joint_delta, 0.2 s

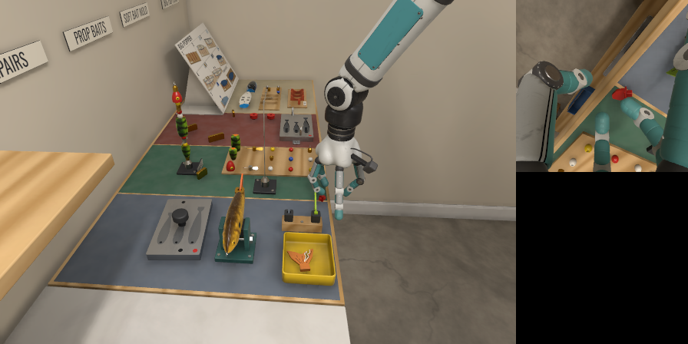R joints 16 35 113 0 32 -20, 525 -133 33, 0 0 -100, 100 8 0, 45, tips 0 -30 147, 111 -36 131, 18 25 147, -18 25 147, -113 -37 129. Torso joints 735. Base. Camera 368 517 529, 41 -72 -56, -88 -48 -3

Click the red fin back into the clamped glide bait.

R501506502502488497501t500500500i502499498m500500500r499500500l500500500 B500500500
